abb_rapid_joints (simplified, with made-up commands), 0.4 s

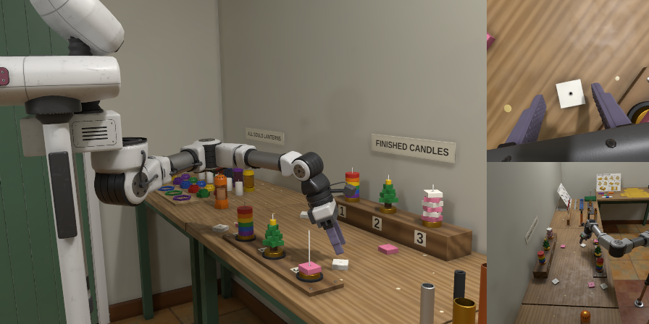R joints -45 93 91 110 99 70 -32, 769 -128 62, 30 -21 -93, -58 -82 0, 60. Torso joints 578. Base. Camera 161 -1128 483, 32 93 -17, 94 -33 -3
MoveAbsJ [-45.3,93.1,90.5,110.4,98.6,69.8,-31.9], v10, fine, tool0;
g_MoveTo 60.5;
Set_torso [577.9];
Set_base [0.0,0.0,0.0];

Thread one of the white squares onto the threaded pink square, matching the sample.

MoveAbsJ [-45.2,91.1,93.4,110.4,101.5,67.8,-31.9], v80, fine, tool0;
